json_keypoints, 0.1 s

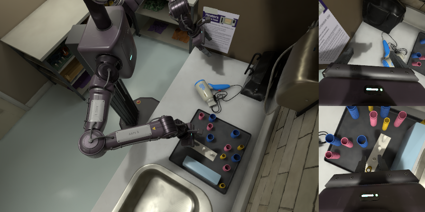R 491 -408 992, 50 0 -87, 0 -100 0, 34. L 553 88 1151, 64 -4 -77, -6 -100 0, 110. Base. Camera 428 -661 1907, -15 44 -89, 99 8 -12
{"right": {"points": [431.5, -407.9, 1095.5, 491.5, -380.7, 991.6, 491.4, -435.1, 991.5]}, "left": {"points": [475.8, 92.4, 1243.3, 548.9, 23.0, 1151.4, 556.8, 152.7, 1151.6]}, "base": [0.0, 0.0, 0.000]}

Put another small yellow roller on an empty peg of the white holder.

{"right": {"points": [474.6, -427.9, 1098.6, 534.4, -401.0, 994.5, 534.2, -455.4, 994.5]}, "left": {"points": [476.7, 92.0, 1242.9, 549.8, 22.6, 1150.8, 557.7, 152.4, 1151.1]}, "base": [0.1, 0.0, 0.000]}
